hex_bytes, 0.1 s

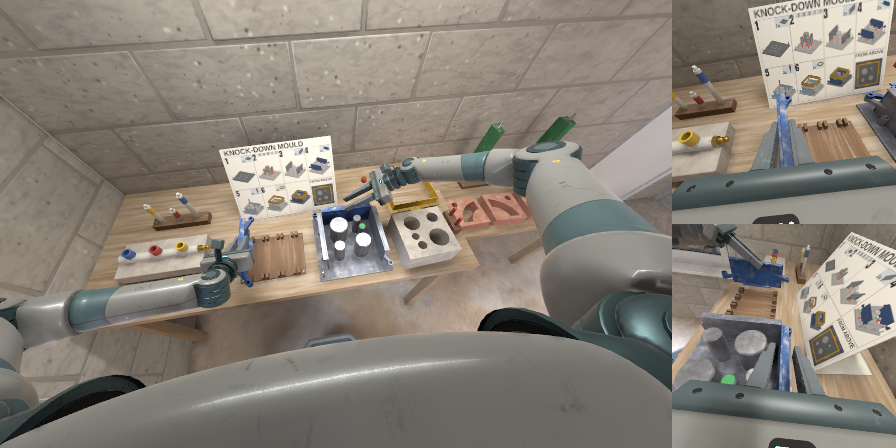R 46 681 529, -81 58 -8, -10 0 100, 33. L -321 675 363, -13 58 80, 99 -1 16, 19. Base. Head -9 57. Camera 1617, 0 84 54, 100 0 0

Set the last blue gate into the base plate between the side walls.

7967E072B7377FC887BED8978D275D7F581481DFFD800800800800800
